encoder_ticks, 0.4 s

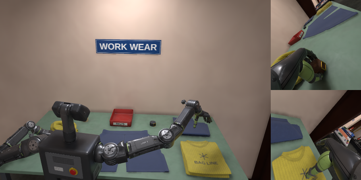R joints 115 68 -88 42 -115 72 -163, 489 -731 257, 8 -7 -99, 69 -72 10, 96, tips 15 -12 123, 21 106 124, 4 106 125, -13 107 122, -28 104 102. L joints -27 63 35 115 105 -76 -52, 330 363 28, 6 -12 -99, -49 86 -14, 50, tips 15 -14 124, 21 -78 126, 4 -79 125, -12 -72 122, -27 -75 109. Torso joints 332. Base. Camera -777 -519 994, 91 18 -37, 20 -98 0
3357,2825,1043,2530,739,2872,197,96,15,-12,123,21,106,124,4,106,125,-13,107,122,-28,104,102,1738,2765,2443,3354,3247,1189,1451,50,15,-14,124,21,-78,126,4,-79,125,-12,-72,122,-27,-75,109,332,0,0,2048

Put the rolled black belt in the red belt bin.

3363,2860,996,2704,763,2880,288,96,15,-12,123,21,106,124,4,106,125,-13,107,122,-28,104,102,1733,2779,2463,3359,3261,1184,1464,35,16,-30,122,21,-69,125,5,-71,124,-12,-72,122,-27,-74,109,332,0,0,2048
